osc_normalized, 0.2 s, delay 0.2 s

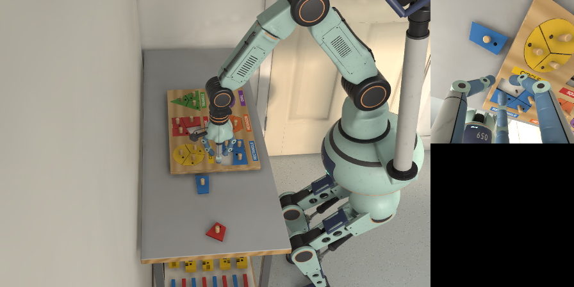R 419 45 826, -1 -1 -100, -9 -100 1, 29, tips 0 -22 147, 20 11 147, -20 12 147. Base. Camera 549 1224 1952, -7 -74 -67, -100 9 1

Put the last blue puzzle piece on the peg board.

[0.080, 0.088, 0.000, 0.002, -0.005, 0.061, 0.59, 0.000, 0.000, 0.000, 0.000, 0.000, 0.000, 0.000, 0.000, 0.000, 0.000, 0.000, 0.000]
